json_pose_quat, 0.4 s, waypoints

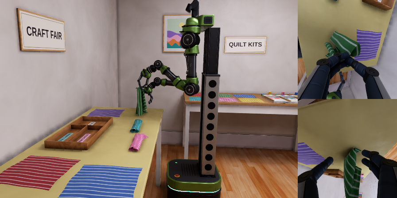R 460 -87 886, 17 56 -81, -98 15 -10, 70, tips 0 -44 145, 12 43 147, -12 43 147. L 477 104 1052, 37 0 -93, 93 -5 37, 0, tips 0 5 145, 12 -6 147, -12 -6 146. Base. Camera 250 2167 1326, 8 -98 -18, -100 -8 1
{"right": {"position": [0.460, -0.087, 0.886], "rotation": [0.264, -0.633, 0.710, 0.163], "gripper": 0.070, "thumb": [0.000, -0.044, 0.145], "index": [0.012, 0.043, 0.147], "middle": [-0.012, 0.043, 0.147]}, "left": {"position": [0.477, 0.104, 1.052], "rotation": [0.131, 0.710, 0.678, 0.138], "gripper": 0.000, "thumb": [0.000, 0.005, 0.145], "index": [0.012, -0.006, 0.147], "middle": [-0.012, -0.006, 0.146]}, "base": [0.000, 0.000, 0.000]}

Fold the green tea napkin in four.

{"right": {"thumb": [0.000, -0.043, 0.145]}, "left": {"position": [0.475, 0.098, 1.052], "gripper": 0.001, "thumb": [0.000, -0.012, 0.137], "index": [0.012, 0.008, 0.140], "middle": [-0.012, 0.007, 0.141]}}
